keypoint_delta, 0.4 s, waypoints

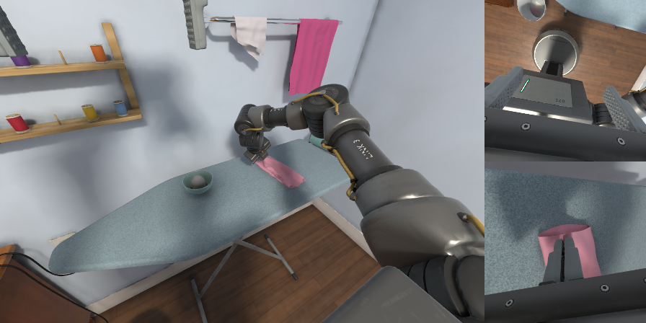R 87 471 690, 26 79 56, 68 -56 47, 2. L -93 1 163, 0 100 0, 88 0 48, 110. Camera 1391, 0 58 81, 100 0 0

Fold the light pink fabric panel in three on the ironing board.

R493507495507495506500499502 L500500500500500500499500500
